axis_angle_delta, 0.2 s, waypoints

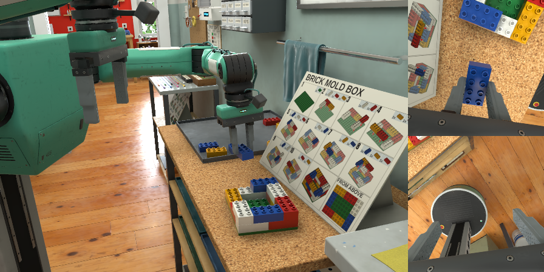R 382 -241 306, 0 0 -100, 0 -100 0, 110. L 576 103 99, 6 1 -100, -89 -46 -6, 30. Base. Camera 649 -786 451, -18 92 -33, 98 18 -5

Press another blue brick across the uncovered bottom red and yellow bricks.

right position: 0.0 0.1 0.0
left position: -0.1 -5.1 0.0; rotation: 0.01 0.44 -0.90 2.8; gripper: 0.0
base: 0.0 0.0 0.0
